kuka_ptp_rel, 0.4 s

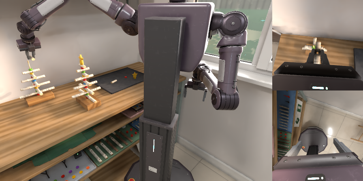R joints -21 8 -22 117 -7 -95 31, 307 -105 29, 0 0 -100, 0 -100 0, 110. L joints 31 134 -132 69 28 33 -28, -123 836 315, 17 46 -87, 93 -36 0, 19. Torso joints 812. Base. Camera -758 -196 611, 79 39 -47, 44 -90 -1

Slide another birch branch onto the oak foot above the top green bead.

R: PTP_REL {A1 -0.06, A2 -0.10, A3 0.18, A4 -0.03, A5 -0.03, A6 0.05, A7 -0.17}
L: PTP_REL {A1 7.72, A2 -3.85, A3 -3.12, A4 -10.39, A5 -1.45, A6 4.52, A7 0.45}
L: GRIP(0.4)
